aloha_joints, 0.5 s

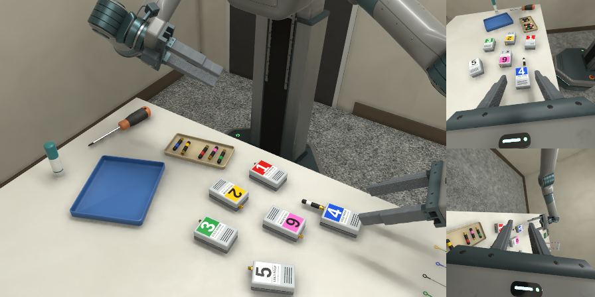R joints 53 -5 -33 83 -90 93 67, 542 210 231, -41 81 -43, 22 54 81, 42. L joints 30 65 -10 54 111 -103 84, 532 617 89, 20 -76 -62, -97 -25 -1, 75. Torso joints 675. Camera 1136 744 702, -58 -49 -65, -65 76 0
[0.527, 1.135, -0.181, 0.941, 1.946, -1.795, 1.464, 0.59, 0.931, -0.085, -0.570, 1.442, -1.577, 1.623, 1.167, 0.33, 0.675]

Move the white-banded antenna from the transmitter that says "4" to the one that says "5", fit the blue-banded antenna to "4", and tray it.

[0.562, 1.121, -0.214, 0.922, 1.899, -1.807, 1.442, 0.59, 0.873, -0.222, -0.679, 1.455, -1.957, 1.327, 1.814, 0.19, 0.675]
